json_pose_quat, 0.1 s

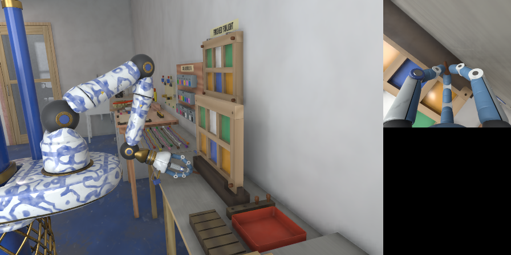R 493 62 852, 90 -16 -41, 7 97 -21, 8, tips 0 -12 146, 11 6 146, -9 6 146. Base. Camera 231 -914 1263, 27 94 -22, 96 -29 -4
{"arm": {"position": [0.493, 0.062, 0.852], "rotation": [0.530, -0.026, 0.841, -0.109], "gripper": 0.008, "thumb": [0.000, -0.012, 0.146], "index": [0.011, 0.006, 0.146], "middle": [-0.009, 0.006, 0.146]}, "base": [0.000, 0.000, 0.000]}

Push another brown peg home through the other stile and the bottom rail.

{"arm": {"position": [0.496, 0.101, 0.858], "rotation": [0.579, -0.082, 0.803, -0.112], "gripper": 0.000, "thumb": [0.000, 0.001, 0.139], "index": [-0.004, -0.004, 0.136], "middle": [0.006, -0.003, 0.136]}}
